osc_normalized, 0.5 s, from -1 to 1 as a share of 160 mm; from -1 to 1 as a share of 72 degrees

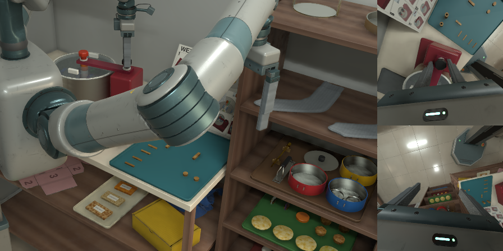R 401 -451 496, 0 0 -100, 0 100 0, 128. L 532 281 294, 0 0 -100, -46 -89 0, 47. Base. Camera -260 -1080 1012, 54 66 -53, 80 -60 7

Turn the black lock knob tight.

[0.000, 0.000, 0.000, 0.000, 0.000, 0.000, -1.00, -0.003, -0.002, -0.001, 0.001, 0.001, 0.782, 0.27, 0.000, 0.000, 0.000]
